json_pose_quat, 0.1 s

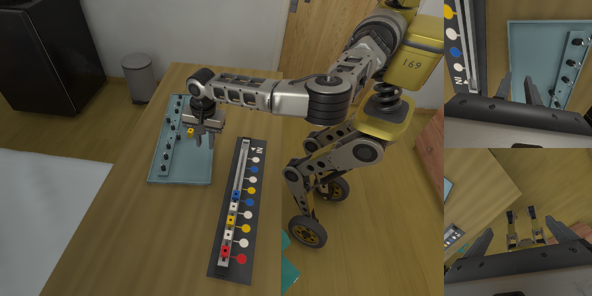R 341 -16 300, 0 0 -100, 0 -100 0, 110. L 332 561 66, 0 0 -100, 94 35 0, 28. Base. Camera -30 984 641, 39 -56 -73, -81 -59 1
{"right": {"position": [0.341, -0.016, 0.300], "rotation": [0.000, -1.000, 0.000, 0.000], "gripper": 0.110}, "left": {"position": [0.332, 0.561, 0.066], "rotation": [0.003, -0.569, -0.822, 0.000], "gripper": 0.028}, "base": [0.000, 0.000, 0.000]}

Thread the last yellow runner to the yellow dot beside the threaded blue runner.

{"left": {"position": [0.377, 0.541, 0.065], "rotation": [0.003, -0.574, -0.819, -0.001]}}
